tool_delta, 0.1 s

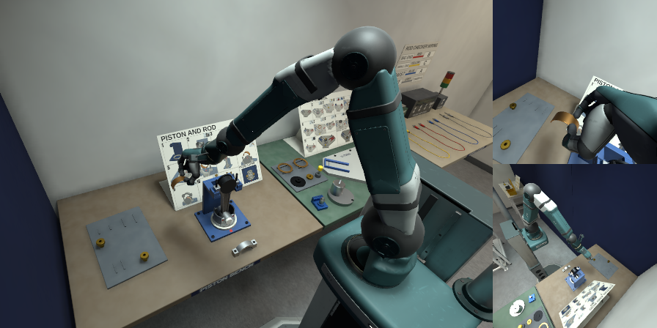R -131 582 650, -29 94 -18, -53 -1 85, 6, tips 18 31 106, 18 60 108, 6 44 65. Base. Camera 856, 6 61 79, 99 -10 0

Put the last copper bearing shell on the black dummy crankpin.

R499500500500500500497t500501498i501496498m500500500 B476500500
